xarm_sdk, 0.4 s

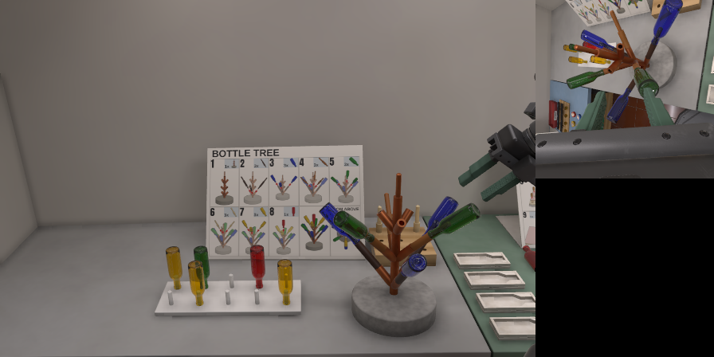R 317 -204 325, 68 15 -72, -49 -63 -60, 50. Base. Camera -10 685 712, 64 -67 -37, -73 -68 -5
arm.set_servo_cartesian([317.4, -204.4, 324.9, -140.3, -20.7, -54.3])
arm.set_gripper_position(384)
base.move(0.0, 0.0, 0.0)

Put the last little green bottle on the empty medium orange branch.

arm.set_servo_cartesian([399.5, -150.6, 340.9, -145.1, -23.1, -51.5])
base.move(-0.1, 0.0, 0.0)
